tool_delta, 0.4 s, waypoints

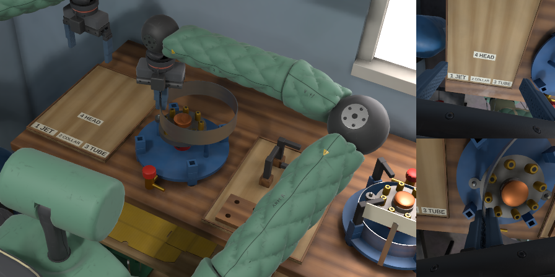R -75 1017 1200, 0 100 0, 99 0 -15, 3. L -269 966 1348, 0 100 0, 86 0 -52, 110. Camera 1188, 3 69 73, 100 -4 0

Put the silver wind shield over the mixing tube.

R508458554499500500497 L500500500
